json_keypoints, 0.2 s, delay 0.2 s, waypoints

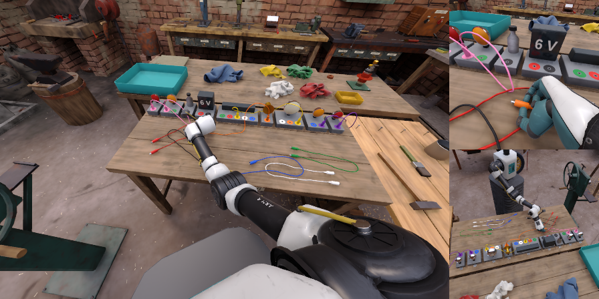R 730 -138 797, 32 41 -85, 79 -61 0, 2, tips 18 34 106, 18 58 108, 6 44 68, -10 40 61, -21 39 55. Base. Camera 101 -34 1390, 57 -27 -78, -39 -92 3
{"arm": {"points": [691.6, -187.7, 899.0, 721.5, -131.3, 796.8, 739.0, -144.8, 796.9], "thumb": [17.7, 33.5, 106.1], "index": [18.4, 57.6, 107.7], "middle": [6.1, 43.7, 68.5], "ring": [-9.9, 39.8, 61.1], "little": [-20.7, 39.4, 55.4]}, "base": [0.0, 0.0, 0.000]}

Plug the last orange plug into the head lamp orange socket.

{"arm": {"points": [685.3, -193.8, 907.6, 716.2, -137.3, 805.9, 732.0, -149.6, 805.8], "thumb": [18.6, 44.2, 101.0], "index": [20.3, 46.2, 101.8], "middle": [6.1, 44.7, 65.1], "ring": [-10.1, 40.0, 60.0], "little": [-20.8, 40.4, 53.1]}, "base": [-0.2, -0.1, 0.000]}
